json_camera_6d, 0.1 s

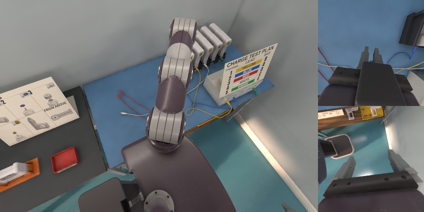R 399 261 406, 16 5 99, 89 -43 -12, 94. L 67 -185 1010, -16 16 97, 89 -39 21, 17. Base. Head 63 63. Camera 932, 0 -45 -89
{"right": {"position": [0.399, 0.261, 0.406], "rotation": [-0.424, -0.899, 0.109, 0.892, -0.435, -0.120], "gripper": 0.094}, "left": {"position": [0.067, -0.185, 1.010], "rotation": [-0.417, -0.905, 0.085, 0.895, -0.393, 0.212], "gripper": 0.017}, "base": [0.000, 0.000, 0.000], "head": [1.100, 1.099]}

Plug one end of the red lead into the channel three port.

{"right": {"position": [0.400, 0.261, 0.406], "rotation": [-0.422, -0.900, 0.109, 0.894, -0.434, -0.116], "gripper": 0.094}, "left": {"position": [0.068, -0.185, 1.011], "rotation": [-0.416, -0.905, 0.085, 0.895, -0.391, 0.216], "gripper": 0.017}, "base": [-0.033, -0.001, 0.000], "head": [1.100, 1.099]}
